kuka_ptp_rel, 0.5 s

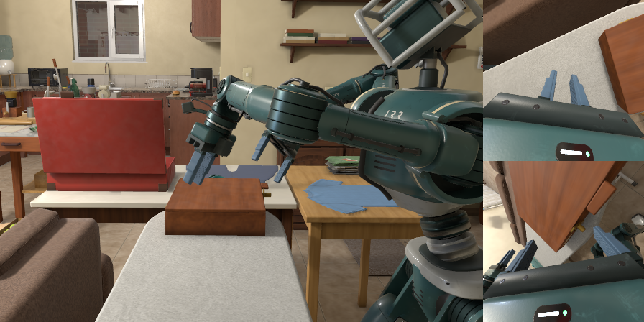R joints 49 119 -59 135 -59 36 -123, 332 -341 1015, 49 42 -77, -59 -48 -64, 110. L joints 103 10 -91 87 -101 85 -140, 528 -24 1061, 42 -1 -91, -54 -80 -24, 26. Torso joints 389. Base. Camera 473 1040 1319, -5 -98 -20, -100 4 1

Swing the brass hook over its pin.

R: PTP_REL {A1 8.67, A2 3.80, A3 3.96, A4 -12.54, A5 13.36, A6 19.37, A7 -11.08}
L: PTP_REL {A1 0.02, A2 0.05, A3 0.01, A4 0.08, A5 0.00, A6 0.01, A7 0.04}
